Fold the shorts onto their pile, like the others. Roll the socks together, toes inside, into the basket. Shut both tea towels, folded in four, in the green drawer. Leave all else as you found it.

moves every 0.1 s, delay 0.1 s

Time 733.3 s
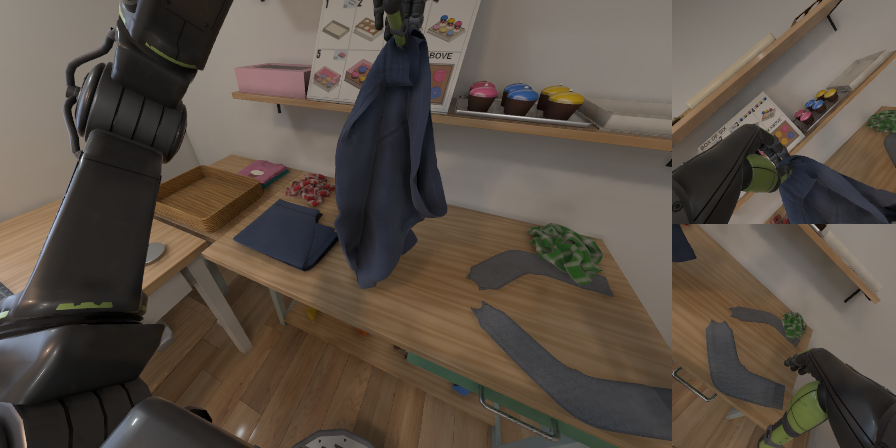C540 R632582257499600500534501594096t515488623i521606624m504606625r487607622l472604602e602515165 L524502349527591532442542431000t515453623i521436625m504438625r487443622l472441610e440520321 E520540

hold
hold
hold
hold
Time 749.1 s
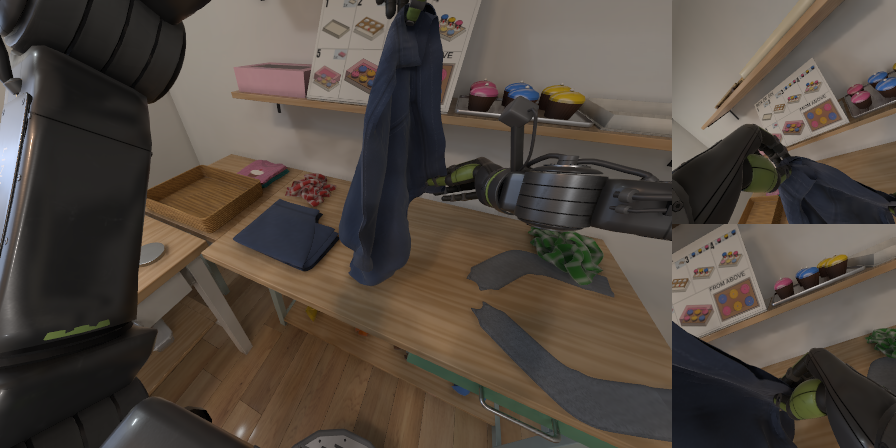C540 R551560350441553561572500570000t515540625i523551626m503551626r488547622l472549609e613520250 L526496346502590543496543410000t514453623i521437625m504438625r487443622l472441610e456499305 E520540

Rt504535482i496479490m502489495
hold
hold
Rm499489494
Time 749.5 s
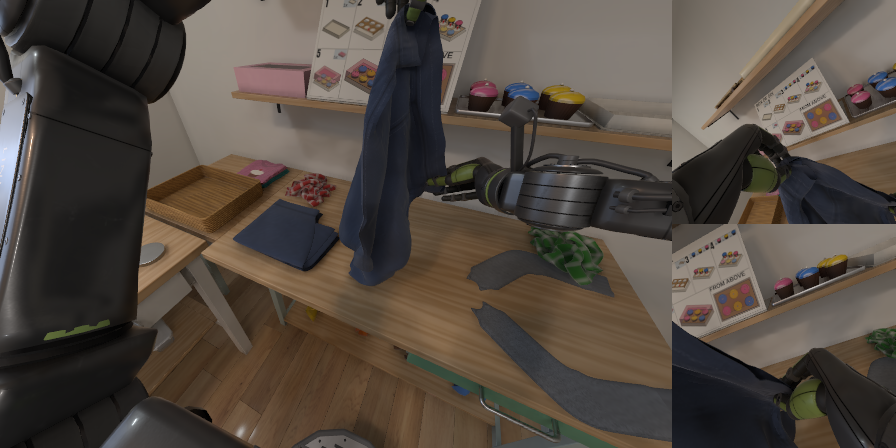C540 R551560350441553561572500570000t515540625i522551626m506551626r488547622l472549609e613520250 L526496346502590543496543410000t514453623i521437625m504438625r487443622l472441610e456499305 E520540

hold
hold
hold
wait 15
R506492495499499495500 L498499499500501500500
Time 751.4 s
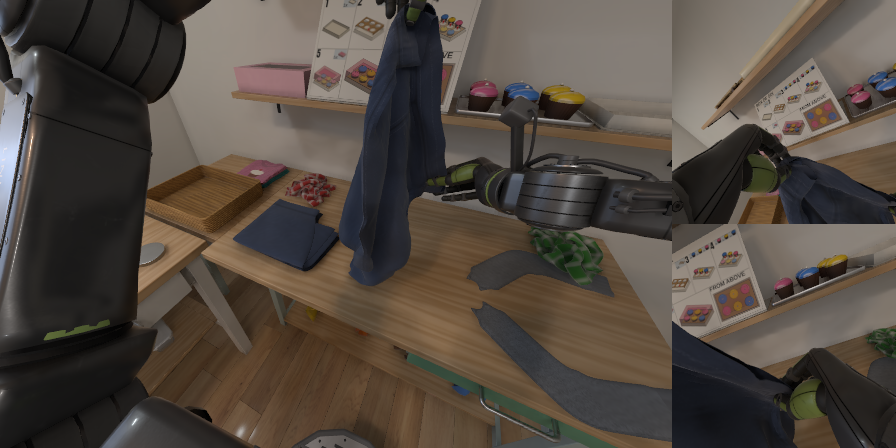C540 R551560350441553561572500570000t515540625i522551626m505551626r488547622l472549609e613520250 L526496346502590543496543410000t514453623i521437625m504438625r487443622l472441610e456499305 E520540

R512485491498498491500 L496500500500503500500
R514481489498498489500 L495500499500504500500
R514482489498498488500 L496500499500504500500
R514482490498498488500 L496500500500504500500
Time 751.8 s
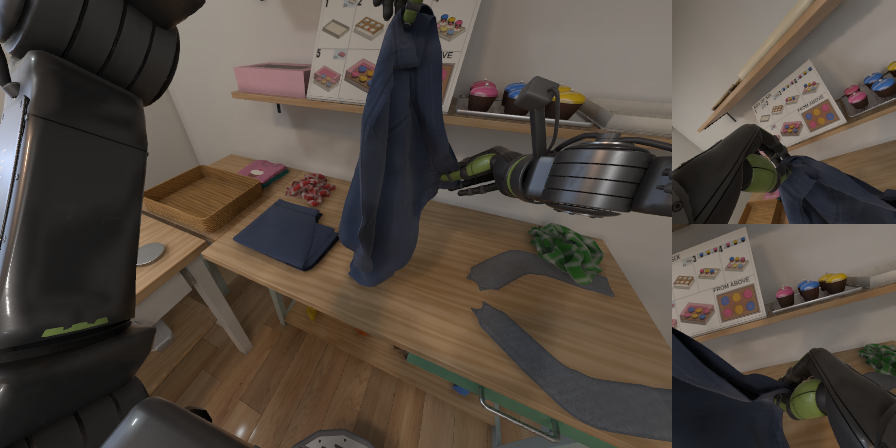C540 R557554347447562558569493572000t515540625i522551626m505551626r488547622l472549609e613515244 L525497346504590542492543410000t514453623i521437625m504438625r487443622l472441610e453500306 E520540

R514483490498499488500 L496501500499504500500
R514483490497499488500e500493486 L496501500499503500500
R514483490497498488500e504499488 L496500500500503500500
R514484490498498488500e503498488 L496500500501504500500
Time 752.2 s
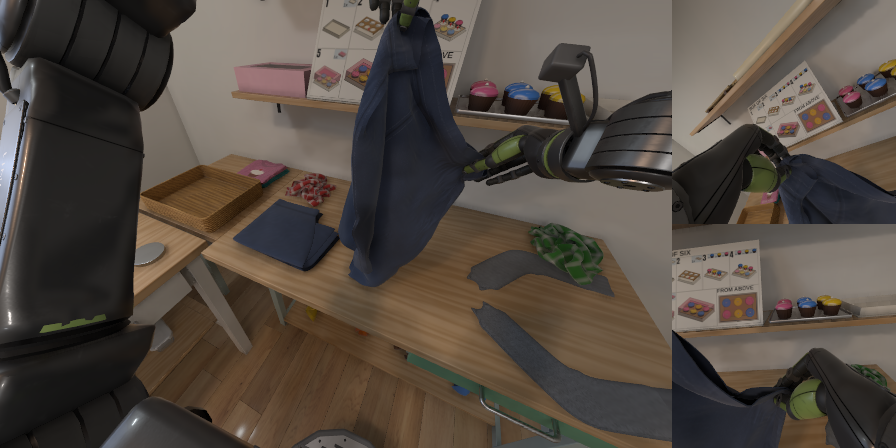C540 R564548343457573554565483574000t515540625i522551626m505551626r488547622l472549609e613509237 L524497347506591541487542410000t514453623i521437625m504438625r487443622l472441610e451501307 E520540

R515483490498498488500e500494488 L496500500500504500500
R514483490497498488500 L496500500500503501500
R513482490498498489500 L496500500500503501500
R509479490498498489500 L496501500500504500500
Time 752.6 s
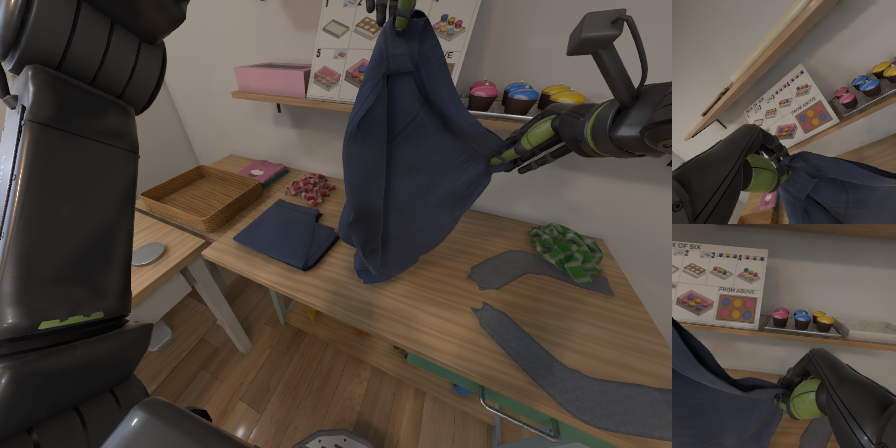C540 R572540339470582550558474577000t515540625i522551626m505551626r488547622l472549609e613507230 L522498347508591541482542411000t514453623i521437625m504438625r487443622l472441610e447503309 E520540

R506475491498499489500 L496501500
R503474492498499490500 L496501500500503500500
R503474492498498490500 L496501500500503500500
R503474492498498490500 L497501501500502500500
